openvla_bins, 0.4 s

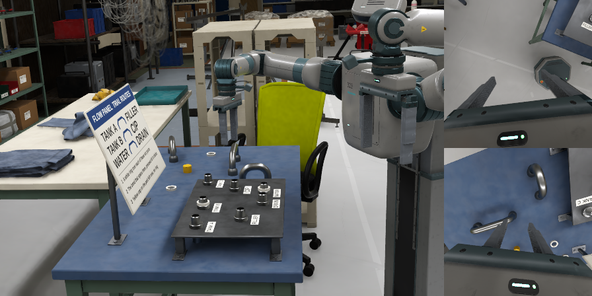R 27 -32 2189, 5 96 27, -53 26 -81, 58. L 348 4 1272, 5 96 28, -36 -24 90, 128. Base. Camera 725, -5 -96 -28

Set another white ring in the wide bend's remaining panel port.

108 126 202 129 133 130 115 128 128 128 128 128 128 255 128 128 128
